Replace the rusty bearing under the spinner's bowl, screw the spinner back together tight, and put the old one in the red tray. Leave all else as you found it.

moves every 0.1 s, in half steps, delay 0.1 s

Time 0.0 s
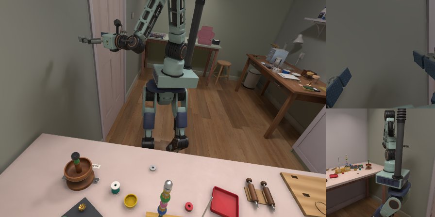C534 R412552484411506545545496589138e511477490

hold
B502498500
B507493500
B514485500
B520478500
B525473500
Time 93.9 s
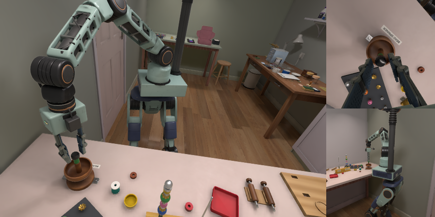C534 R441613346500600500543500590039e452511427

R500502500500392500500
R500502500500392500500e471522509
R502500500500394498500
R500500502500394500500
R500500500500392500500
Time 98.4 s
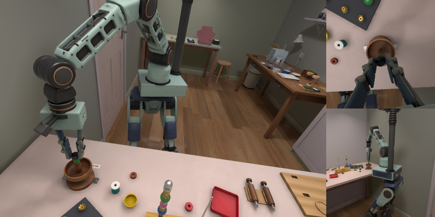C534 R441613346500600500400500498024e482505414

R497500497500510500500
hold
hold
R500500500500500500500
hold
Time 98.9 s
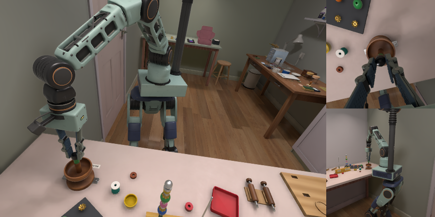C534 R441613346500600500400500508024e483505414

hold
hold
R498500499500494500514
R498500499500488500500
R498500499500472500500
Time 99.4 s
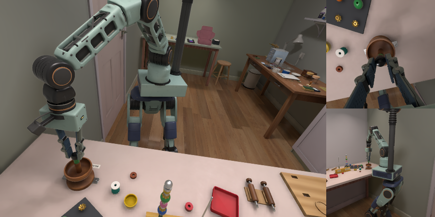C534 R441613346500600500400500504035e482505414

R502500500500452500500
R502500500500426500500
R500500502500408500500
R500500502498418500500
R500500500498440500480
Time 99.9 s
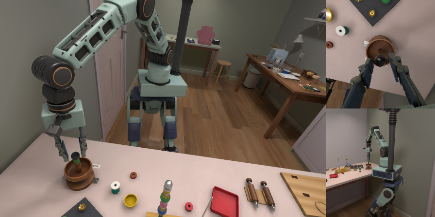C534 R441613346500600500419500441039e478505416

R500500500500466500500
R500500500502484500500
R500500500500494500500
hold
R500500498500500500500
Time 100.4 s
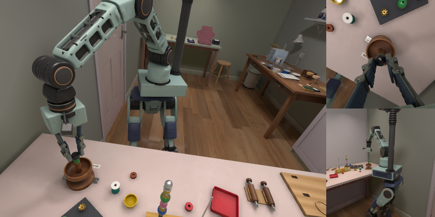C534 R441613346500600500430500428025e477505416

hold
R500500500500500500490
hold
hold
hold
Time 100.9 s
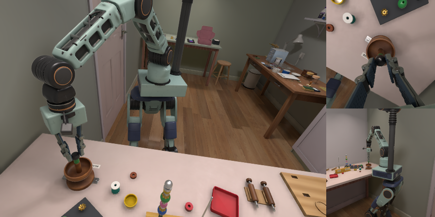C534 R441613346501600500430501428025e477505416

R500500498500516500500
R500500498500536500500
R500500498500554500500
R500500498500568500500
R500500498500576500500e513500495
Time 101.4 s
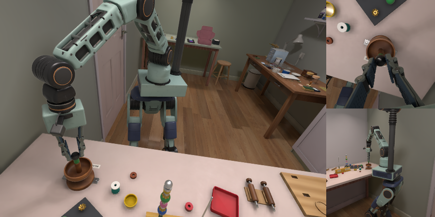C534 R441613347500600500409500459025e480505415

R500500498500574500500
R500500498500560500500
R500500498500544500500
R498500499500526500500
hold
